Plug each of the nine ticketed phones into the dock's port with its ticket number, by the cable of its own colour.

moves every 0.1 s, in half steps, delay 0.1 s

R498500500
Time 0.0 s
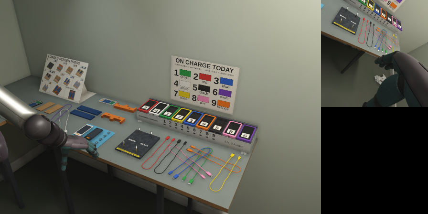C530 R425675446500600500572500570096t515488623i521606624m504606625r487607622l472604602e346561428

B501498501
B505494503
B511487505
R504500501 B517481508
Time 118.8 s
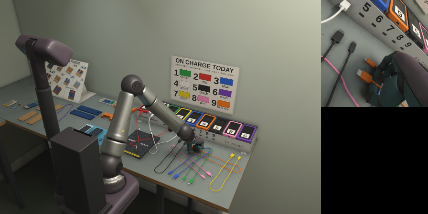C530 R547751552506600495561500579006t518532607i518562608m507543574r490540566l479539559e470635522

Rt500504500i501495500
hold
Ri501495500
Rt499502500i500495500
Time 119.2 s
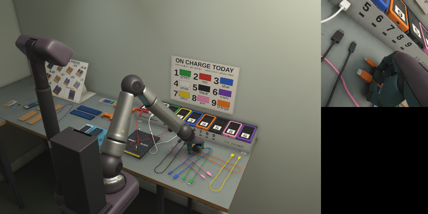C530 R547751552506600495561500579000t518536607i519557608m507543574r490540566l479539559e470635522

Ri500495500
Rt500502500i501495500
Rt500503499
Rt500504499
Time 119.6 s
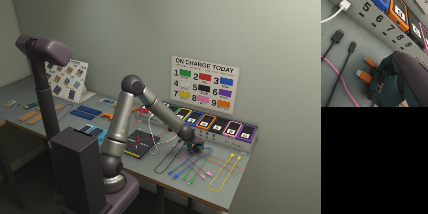C530 R547751552506600495561500579000t517537607i520552609m507543574r490540566l479539559e470635522

Rt501504497i501496497r500500499
Rt502512492i502488491m500500498r500500497l500500498
Rt503520486i504481485m500500497
Rt503522484i504479483m500500497r500500497l501500497
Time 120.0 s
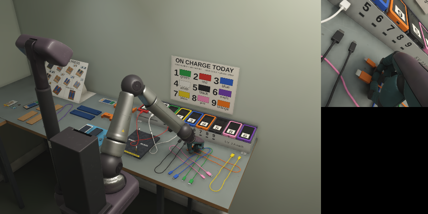C530 R547751552506600495561500579000t517538607i519552608m507543572r491540564l479539558e470635522

Rt504523484m500500497r500500497
Rt504521485i505480484m500500497r500500497l501501498
Rt503518488i504483487m500500497r500500497l500500498
Rt502514492i503487491m500500497r500500497l500500498
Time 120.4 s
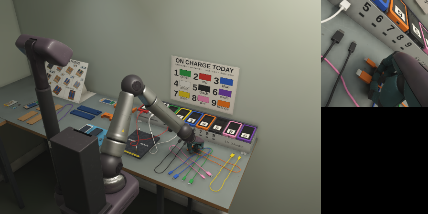C530 R547751552506600495561500579000t517538607i519551609m507544568r491540561l479540555e470635522

Rt502512493i503488492m500500497l500500498
Rm500500497r499501497l500501498
Rm500500497l500501498
R498490498504500503500
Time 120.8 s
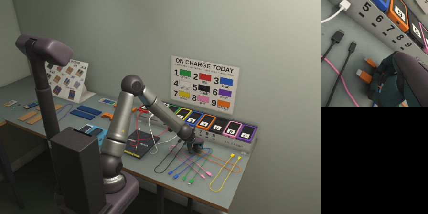C530 R547751552506600495561500579000t517538607i519551609m507544564r490540557l479541552e470635522

R500476498508500510500m500501498r500501499l500501499
R505452495510504512500
R512430488508510510500
R531430475503524505500r500502499
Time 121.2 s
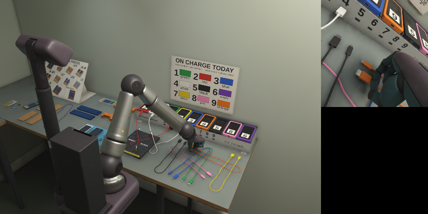C530 R548745551501600500563500578000t517537607i519551609m507545562r490541556l478542551e469632518

R558450458502542502500
R584476440500556500500e505518527
R602492429500564500500e518536546
R607498426498564500500
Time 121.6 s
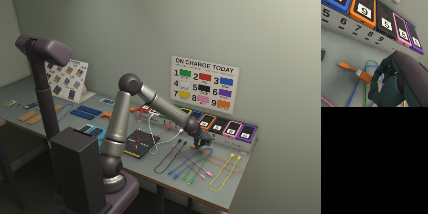C530 R560738543500600500582500557000t517537607i519551609m507545562r490543556l478542551e469634521

R609500424498564500500
R601500437498566500500
R585500458498570498500t502514492i503488491e510594593
R551500497498572498500t502515491i503487490
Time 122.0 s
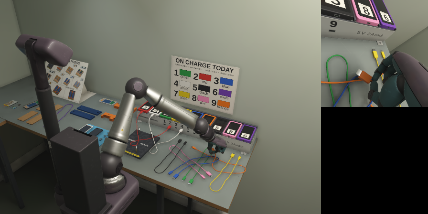C530 R577739532499600500598501522000t517538607i519551609m507545562r490543556l478542551e474645532

R513498543498574498500t503517489i504485488
R479498580498574500500t503519487i504483486
R459496604498572500500t504521485i505481484
R453502603498566498500t504523484i505480483e430638575
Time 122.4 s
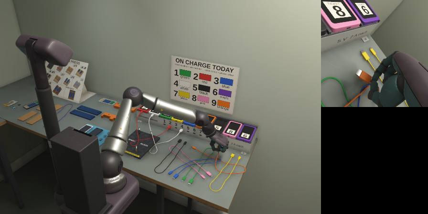C530 R577738542499600499598501480000t517538607i519551609m507545562r490543556l478542551e463668551

R458512588498554498500t504524483i505479482e455612549
R468526563498540500500e476588530
R480540545500526500500i505479481
R487538528500514502500
